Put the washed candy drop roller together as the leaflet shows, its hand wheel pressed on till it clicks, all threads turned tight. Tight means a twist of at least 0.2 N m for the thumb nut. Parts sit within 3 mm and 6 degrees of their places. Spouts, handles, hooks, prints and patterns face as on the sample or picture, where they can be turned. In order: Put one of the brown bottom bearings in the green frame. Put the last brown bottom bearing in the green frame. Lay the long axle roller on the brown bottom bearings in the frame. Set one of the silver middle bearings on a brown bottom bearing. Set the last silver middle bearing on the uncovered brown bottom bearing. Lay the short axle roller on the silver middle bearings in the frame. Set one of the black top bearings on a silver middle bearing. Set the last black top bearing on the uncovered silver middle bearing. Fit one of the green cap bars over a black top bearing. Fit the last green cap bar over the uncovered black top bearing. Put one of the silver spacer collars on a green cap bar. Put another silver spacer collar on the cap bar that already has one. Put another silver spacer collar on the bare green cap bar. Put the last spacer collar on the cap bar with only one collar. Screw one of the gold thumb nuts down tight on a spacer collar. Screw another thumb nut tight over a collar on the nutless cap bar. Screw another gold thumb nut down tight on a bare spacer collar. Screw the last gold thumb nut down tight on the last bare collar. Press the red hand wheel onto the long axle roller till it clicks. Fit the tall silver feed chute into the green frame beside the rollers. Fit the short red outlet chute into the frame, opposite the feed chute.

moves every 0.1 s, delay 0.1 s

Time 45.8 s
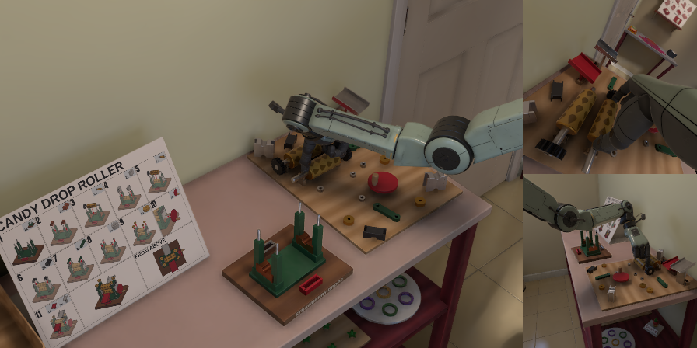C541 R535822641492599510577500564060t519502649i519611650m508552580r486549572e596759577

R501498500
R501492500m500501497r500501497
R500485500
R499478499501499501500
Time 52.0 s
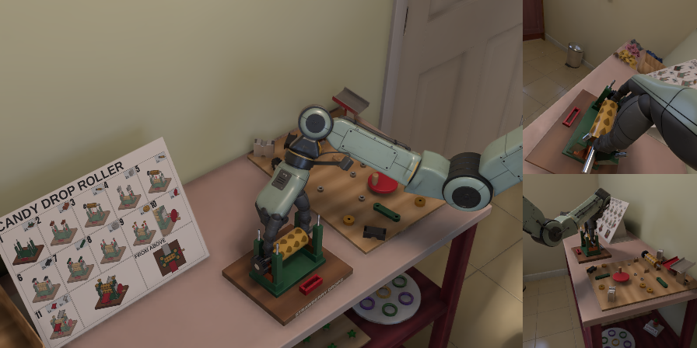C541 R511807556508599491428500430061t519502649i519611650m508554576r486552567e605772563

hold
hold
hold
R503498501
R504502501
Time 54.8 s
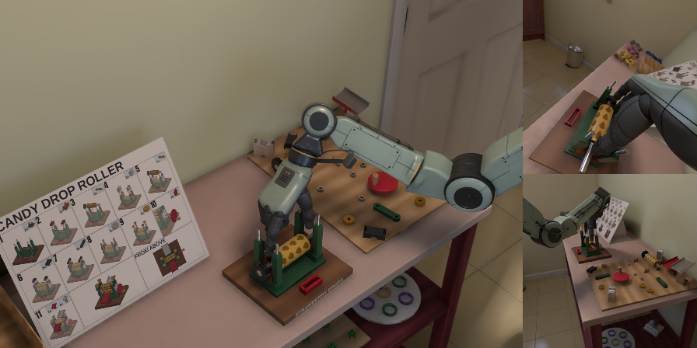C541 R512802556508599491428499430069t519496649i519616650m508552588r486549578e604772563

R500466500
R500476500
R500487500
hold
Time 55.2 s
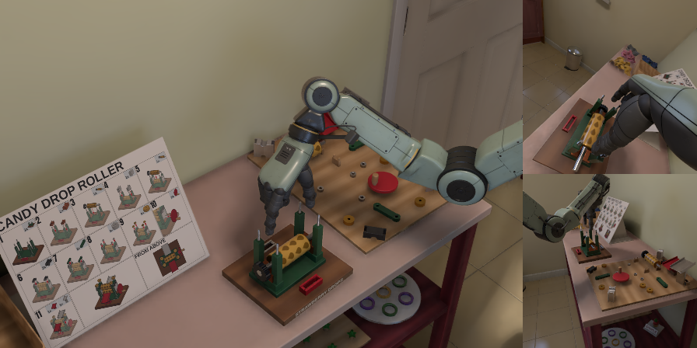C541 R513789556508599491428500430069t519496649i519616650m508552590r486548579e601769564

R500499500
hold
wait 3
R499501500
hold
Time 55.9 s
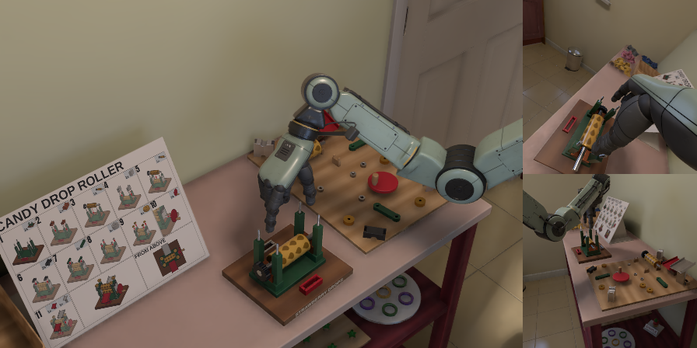C541 R512788556508599491428500430069t519496649i519616650m508552590r486548579e601768564

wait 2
Ri501501500m500500501
Rt500498499i503503500m499501513r500499506
Rt500495499i505506500m498514538r499503531
Rt500493499i506507499m498549554r498534560
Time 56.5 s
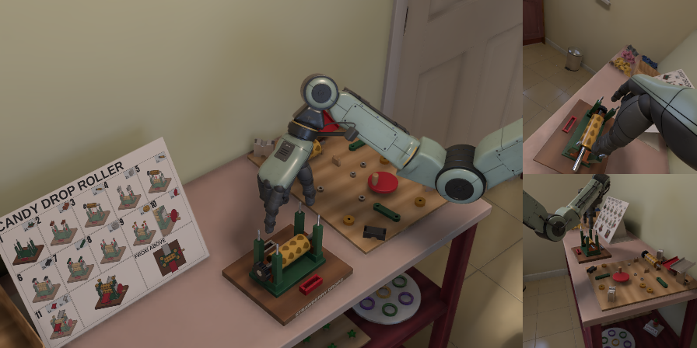C541 R512788556508599491428500430071t519495649i521618650m507552599r486547584e601768564

Rt500493499i505505499m498563544r498566556
Rm499550519r499566531
Rm500526502r500543506
Rm500514499r500520499
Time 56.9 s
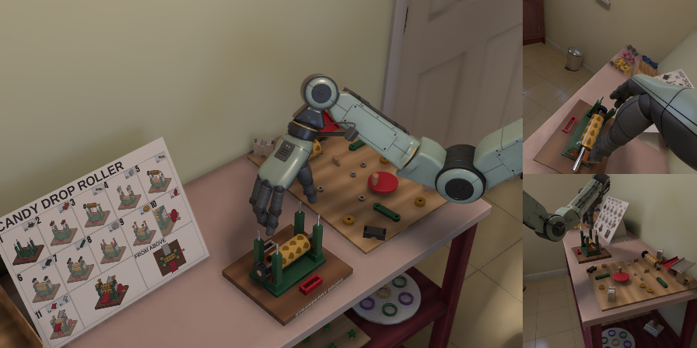C541 R512789556508599491428500430112t519487647i527621650m505615650r484612647e601768564

Rr500510499
R500497502500501500500t500503501i500499500m500493500r500496499
R500492505499503500500t500507501i500495500m500488500r500490499
R499492514499509500500t500510501i500493499m500488500r500490499
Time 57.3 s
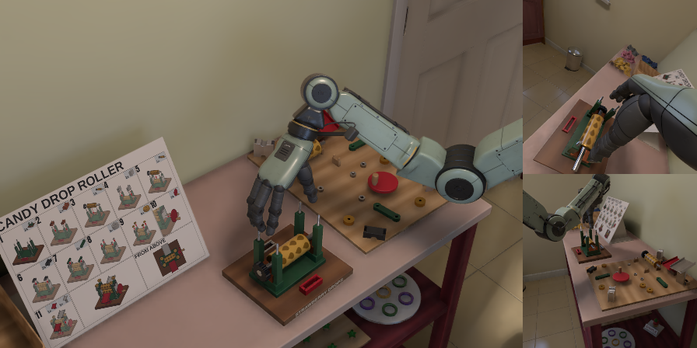C541 R512788557508599491427499431111t519488648i527618651m505619650r484621646e601768565

R497497525498517500500t500510500i501496498m500491500r499492500
R496501534497522500500t500510500m500491500r500491500
R496503538497525500500t500510500i500496499m500490500r500490500
R496505538498526500500t500511500i500493500m500489500r500489500
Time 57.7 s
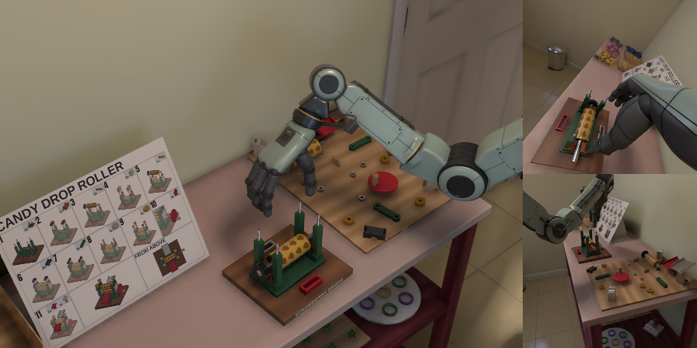C541 R510786569505599485411497454087t519502649i527611650m505606650r484608645e605770569

R496508538498526500500t500511500i500490500m500489500r500489500
R496510538498526500500t500511500i500490500m500489500r500489500
R496512539498526501500t500510500i500489500m500489500r500489500
R496513538498525502500t500510500i500489500m500489500r500489500
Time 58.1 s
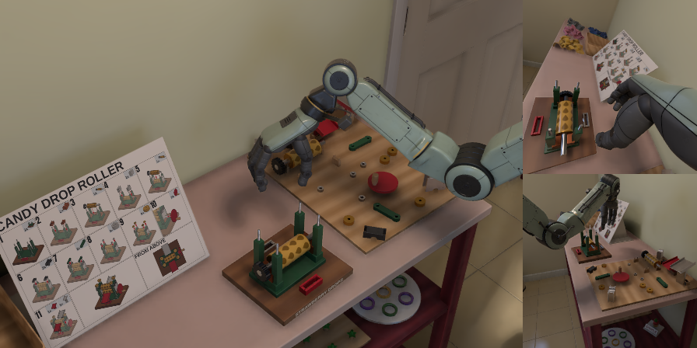C541 R508790585498598480400497493061t519515649i527599650m505592650r484594645e610774572

R496513538498526502500t500509500i500489500m500495500r500489500
R496513537499526501500t500509500i500489500m500495500r500495500
R496512537499526502500t500499500i500499500m500499500r500496500
R496512537499526502500t501509498i500495499m500494499
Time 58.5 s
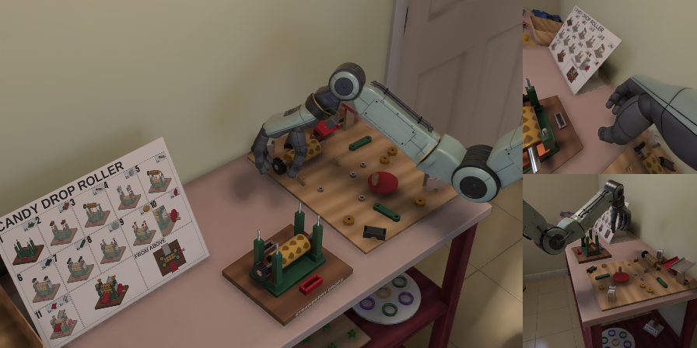C541 R506795602488597479405495532038t519526649i527585650m505583650r484583645e614776573

R496513537499526502500t500501500i500498500m500499500r500499500
R496513537500526503500t500504500i500496500
R496513537500526503500t500503500m500499500
R496512536500526502500t502520495i500490497m500494498
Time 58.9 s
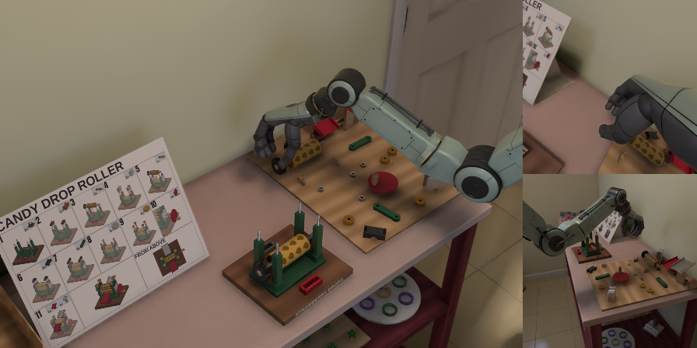C541 R503801619477596484426493567033t519529648i527583650m505581650r484582645e614776574

R496511536500526502500t500501500i500498500m500501500
R495510536501527503500t500505499i500496500m500499500
R495510536501527503500t499490503i500504502m500504502
R495511535501526503500m500502501
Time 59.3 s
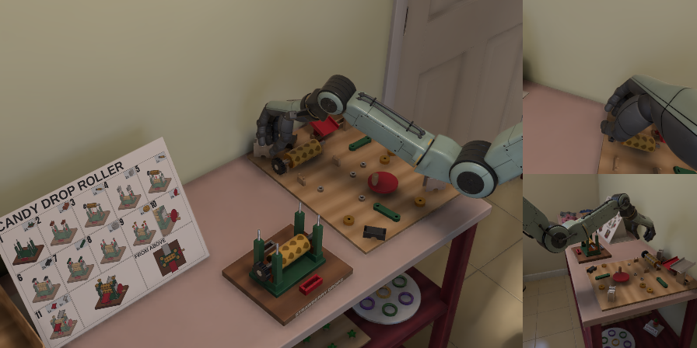C541 R501806636469595494458492591022t520537647i527578649m505579649r484582645e609772575

R495513536501526502500
R495513532501524502500t500498500i500501500
R495510527502520502500
R496509522502517501500
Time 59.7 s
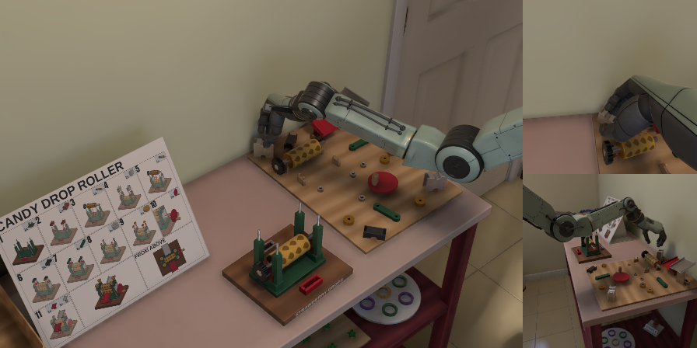C541 R499811652465593506495491599031t519531649i527581650m505581650r484582645e600762580

R497509516501513501500
R498512510501509500500
R499509505501505500500
R500503501
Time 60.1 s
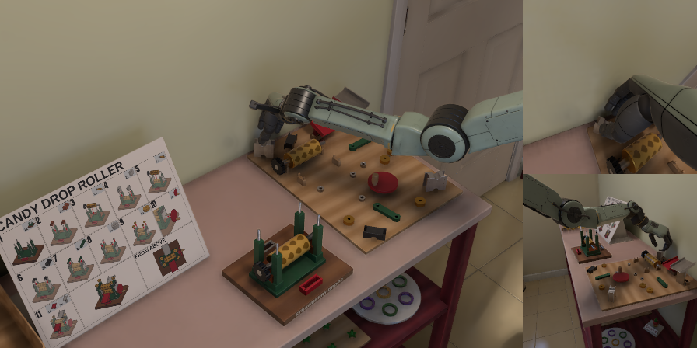C541 R498816659466593514512490599031t519531649i527581650m505581650r484582645e593753582

hold
hold
hold
hold
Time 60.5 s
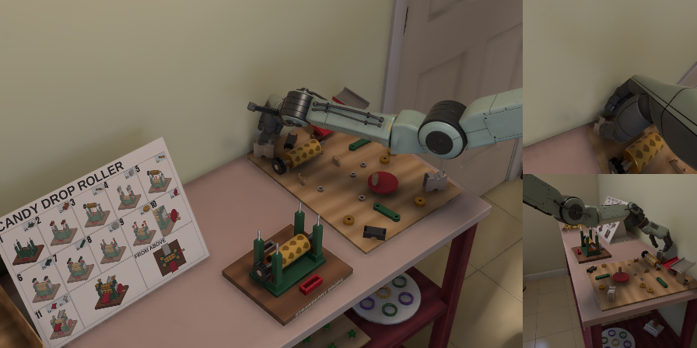C541 R498816659466593514513490599031t519531649i527581650m505581650r484582645e593753582

hold
R501505499500501500500
R502510499500502500500
R502513499
R501513499
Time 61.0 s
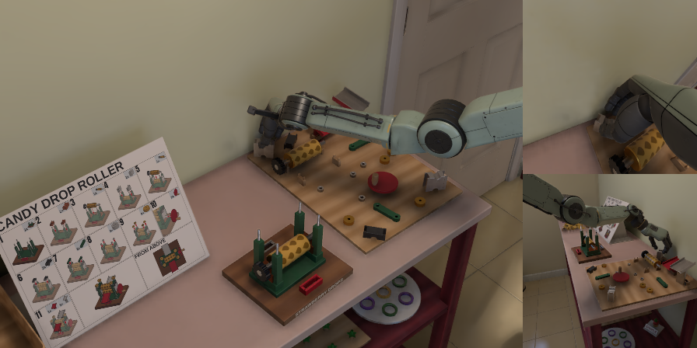C541 R498820659466593515515490598031t519531649i527581650m505581650r484582645e592752582

R500512500
R500510500500501500500t500502500i500498500m500497500r500499500
R501506500t500505500i500494500m500494500r500495500
hold
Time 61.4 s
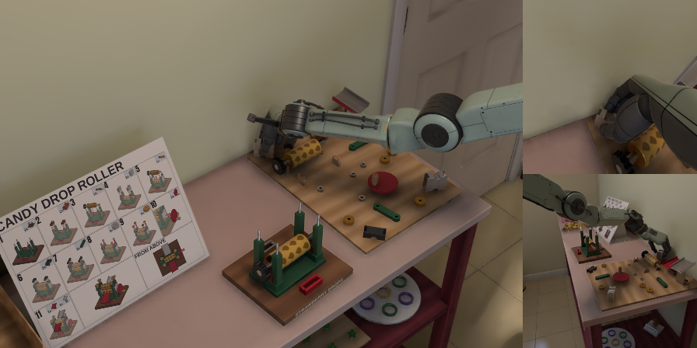C541 R498824659466593515515489598026t520533649i527579650m505579650r484580645e590749583

R500500500t500504500i500495500m500495500r500495500
Rt500504500i500499500r500496500
Rt500507498i500495498m500497498r500494500
Rt502521493i500487496m500494497r500494500
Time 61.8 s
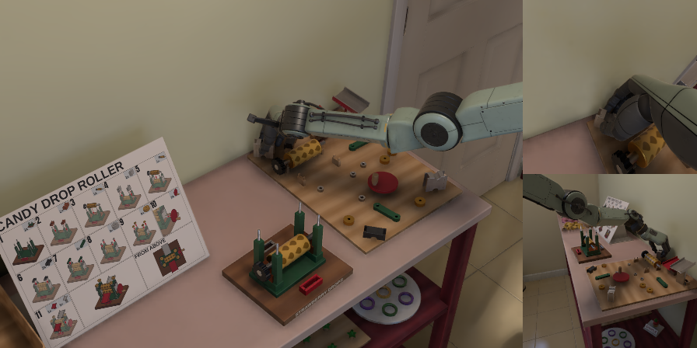C541 R498824659466593515515490598020t520536649i527576650m505575650r484574645e590749583

Rt503531488i499482493m501491496
R500499500t503528489i499483494
R500494500t503527490i499482494m501490496r500498500
R500487500
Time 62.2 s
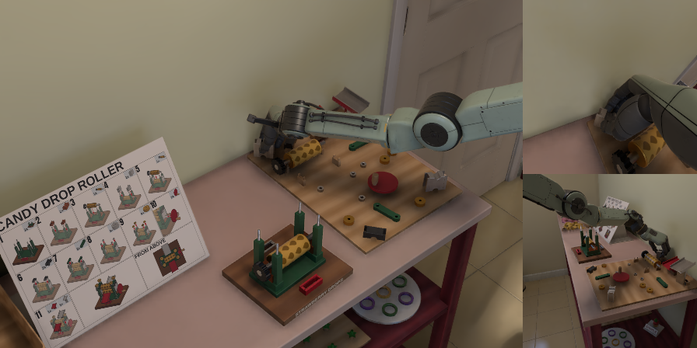C541 R498824659466593515515490598017t520538648i527575650m506575650r484570645e591750583

R500479500t502525491i500483494r500499500
R501473498500498500500t502523492i500484495m500492497
R501474493500495500500t502521493i500485495
R501478487500492500500t502519494i499487496m500493498
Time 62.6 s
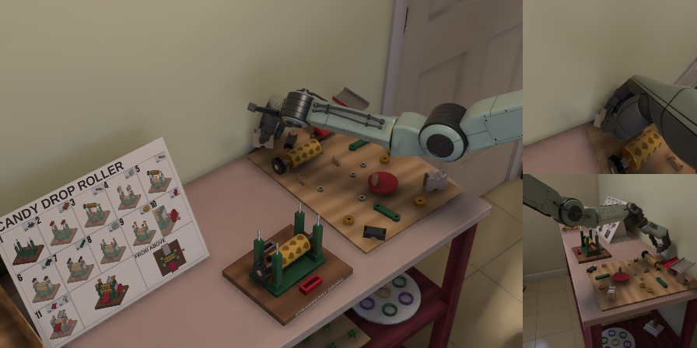C541 R499813657466593514512490599018t520538648i528575650m505575650r484569646e596757581

R500480484500490500500t501518494
R501479481500487500500t501516495i499488497
R501478476500484500500i500489497m500494498
R501478472500481500500t501515496
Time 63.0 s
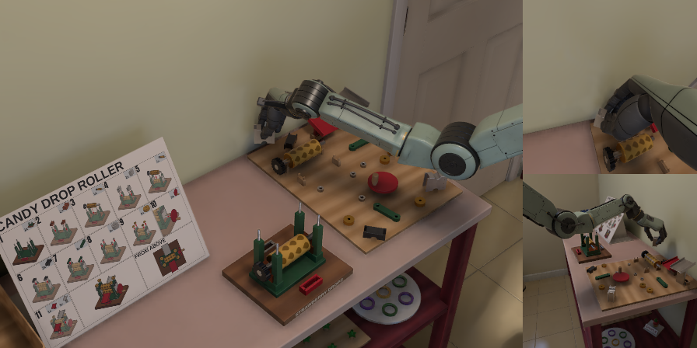C541 R499804648464593507492489599018t520537648i527575650m505575650r484569646e603766577

R500482469500479500500t501515496
R500488467500478500500t501514496i499490497
R500495466499477500500t501513496i499491497m500495498
R500499467499477500500i499492497
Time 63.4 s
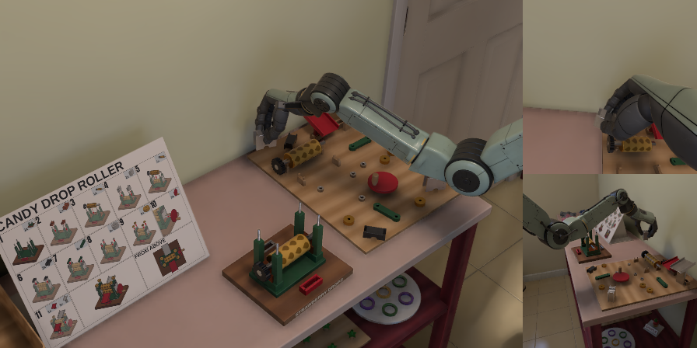C541 R499798633464593495460489591018t519537648i527574650m505574650r484569645e610773573

R500500467499478500500t501512497
R500499467499478501500t501514496
R500496466499477501500t502516495i500490497
R500493466499477500500t502518495i500489497m501495498
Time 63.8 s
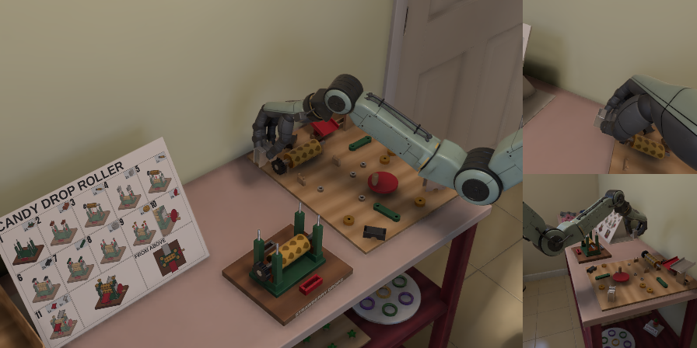C541 R500797617467593483431489572018t519537648i527574650m505574650r484569645e615777572

R500491467499478500500t502519495i500488497m501494498r500499500
R499490467499478500500t502519494
R499490466499477500500
R499489466499477500500t501516495i500489496
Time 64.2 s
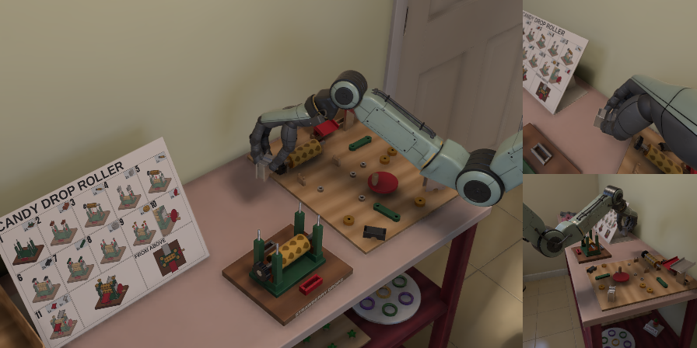C541 R500793601475593473411489544018t520537648i527574650m505575650r484568646e614777572

R499490466499478500500t501514496i500490497m500494498
R499490466499477500500t501513497i500491497m500495498
R499490466499477500500t501512497i499492498
R498489466499478499500
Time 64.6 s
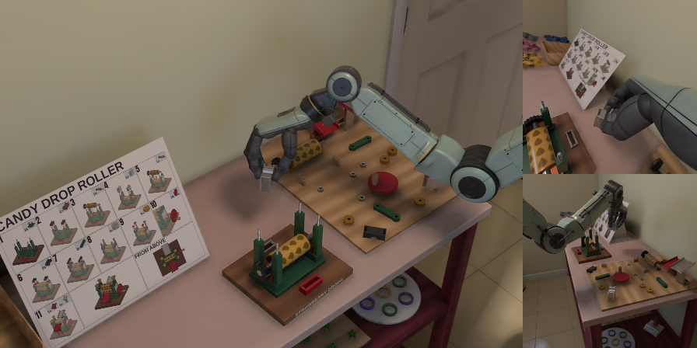C541 R500788586485593466401488511019t519536649i528574650m505574650r484568646e610774572

R498489465499478499500t501512497i499493498
R498487465499478500500t501511497m500496499
R499488465499478500500i500494498
R499489464499477499500t501510498m500497499
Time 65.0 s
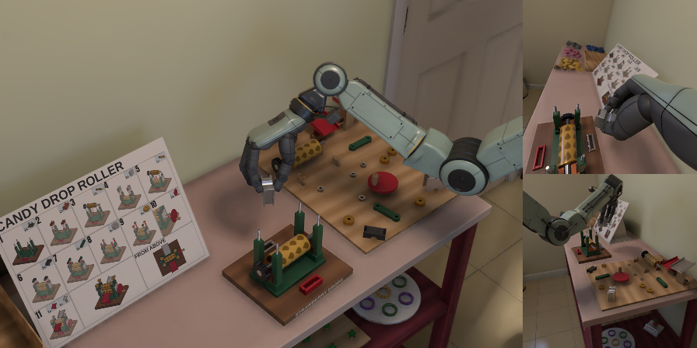C541 R500783570498593463403489477019t519536649i527574650m505574650r484568646e603768572

R498490465499477499500
R498492465499478500500t501509498
R499495467499479500500
R499497469500481499500t501508498i500495499
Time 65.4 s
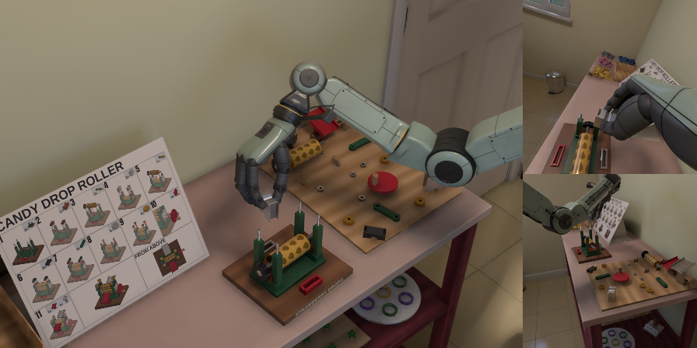C541 R501780554511593464417489446019t519536649i527574650m505574650r484568646e594760570

R499502474500484500500
R500508480499488500500t501507498i500496499
R500517489499493500500
R500522497t501506499m500498499
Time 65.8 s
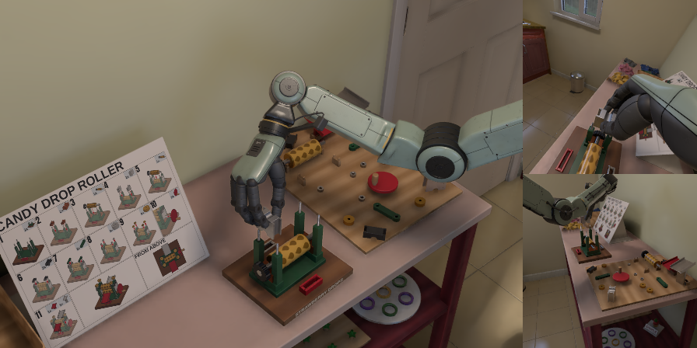C541 R501784546518593467429489431019t520536649i527574650m505574650r484568646e589756567

R501521500t501507498
R500516501t501510498i500495499m500497499
R500508500
R500502500t501511497i500493498m500496498r500499500
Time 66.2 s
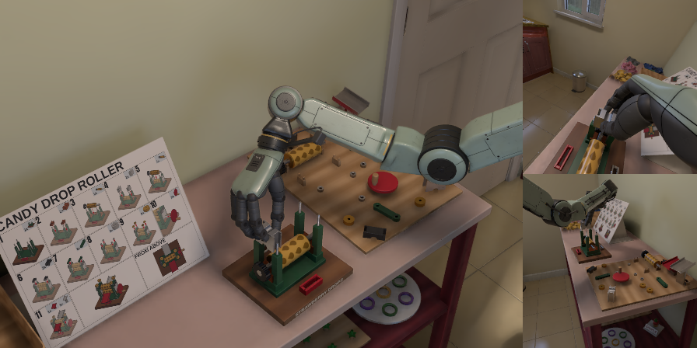C541 R501791545518593466429488431019t520536649i528575651m505575650r484568646e591757566

Rt501510498
Rt501508498i499494498m501496499
Rm501497499
Rt500508498i499495499
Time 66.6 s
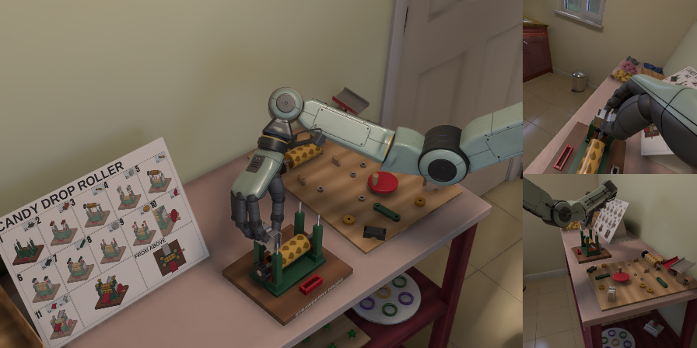C541 R501791546517593467429488431019t520536649i527574650m505574650r484567646e591758566

Rt500507498i500496499
hold
Rm500498499
hold
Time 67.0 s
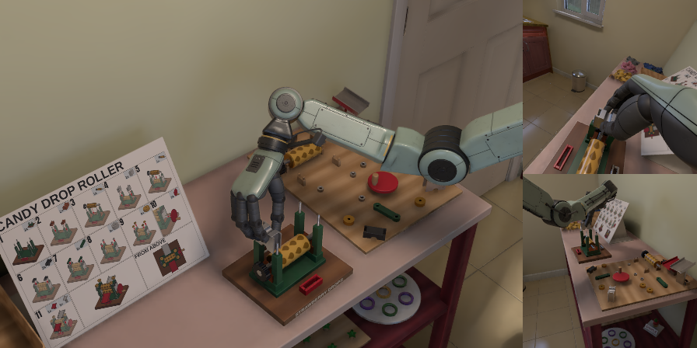C541 R501791545517593467429488431020t519535649i527574650m505574650r484567646e591758566

Rt501511498i500494498m500497499
R500503500499500500500t501511497
R500506501499501501500t501512497m500496499
R501509501499501501500t501510498
R501511500
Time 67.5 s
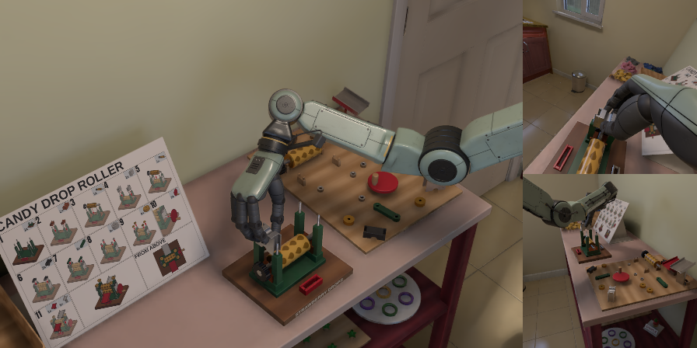C541 R501793546516592466428487432019t520536649i527574650m505574650r484568646e592759567

R500517500
R500522500t501509498i500495499m500497499
R500523500t501507498
R501523500t500506498i500496499m500498499
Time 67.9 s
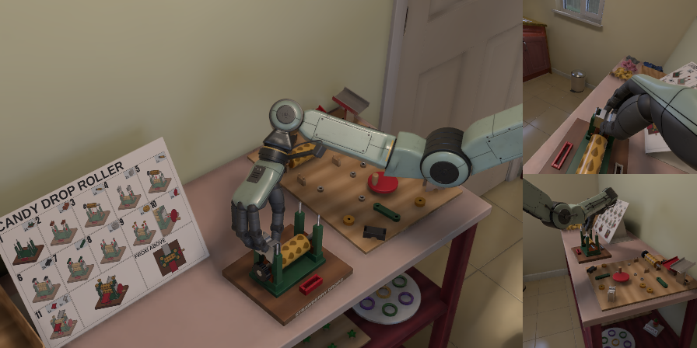C541 R501801545516592465428487432019t520536649i528574650m505574651r484570646e592759566

R501518501t500505499i499497499
R501512501t500505499m500499499r500497499
R501505501t500508498i500495498m500497499r500496498
Rt501509498i500494498
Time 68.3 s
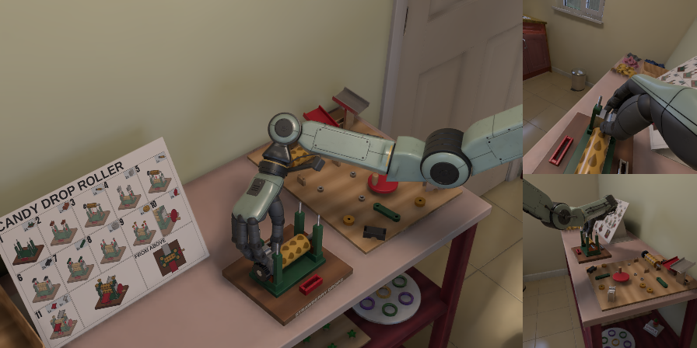C541 R501808545516592465428487432020t520535649i527575650m505574650r483570646e592759566

Rt501510498i500493498
Rt501513497i500492498m500496499
R501501501t501509498i500494499m500497499r501497499
Rt500502500i500498500m500499500r500499500
Rt500499500i500500499m500501500r500501500
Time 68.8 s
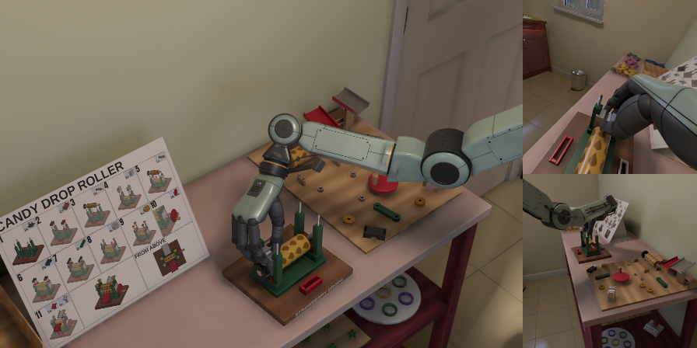C541 R501808545516592465428487431019t520536649i528575651m505575651r483570646e592759566

Ri500501500
Rt500498500m500501500r500501500
Rt500497500i500501500r500501500
Rt499494500i500502499m500503499r500503500
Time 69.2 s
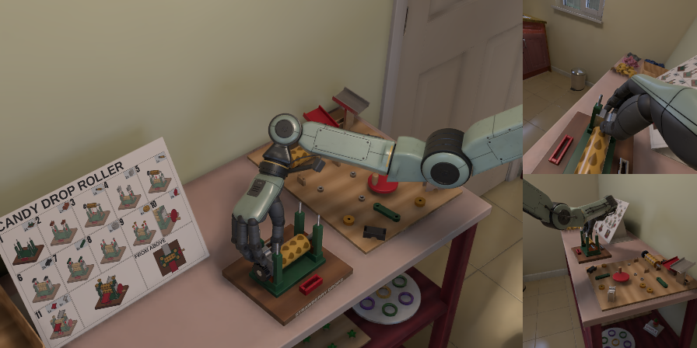C541 R501808546516592465428487432022t520536649i528577651m505576651r483572646e592760566

Rt499493500i500504499m500505499r500504499
Rt499492500m500503499
Ri500501500m500501500
R500499500t499494500
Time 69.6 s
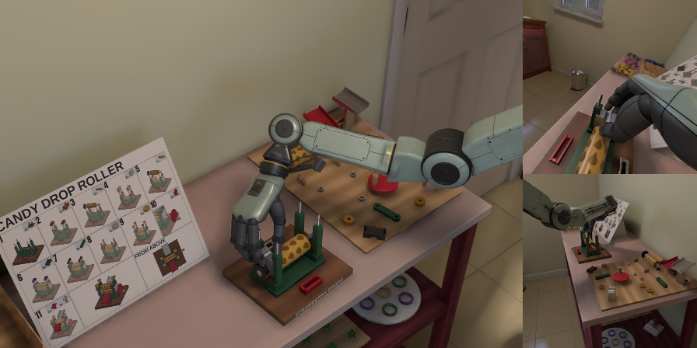C541 R501808546516592465428487432030t520531648i528581650m505580650r483576645e592760566

R500492500t499495501
R500481500t499495501i500502500m500503500r500503500
R499466500t500501501r500506500
R501458501500501500500t500504500m500502500r500507500
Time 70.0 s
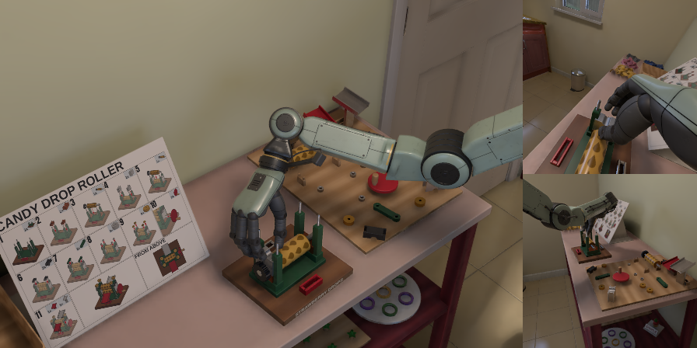C541 R501800546516592465428487432037t519525649i528582650m505582650r483579645e592759566

R507460505501504500500
R514467509501507500500r501502500
R518474513501509500500
R523482517502512500500t500501500
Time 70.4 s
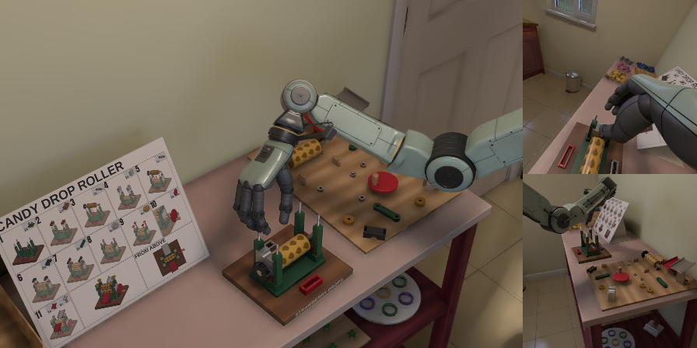C541 R505784549512593466422487439034t519529649i528582650m505583650r484583645e597764567

R527488519502515500500
R530493521502516500500
R533498524503518500500
R536504527504521499500
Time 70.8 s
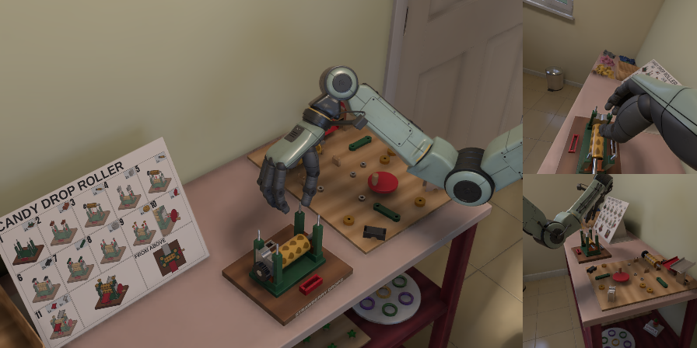C541 R518781559502595468409488461033t519530649i528582650m505583650r484583645e611776567

R539510529504522499500
R541515530504523499500
R542517530504523498500
R541518530504523497500
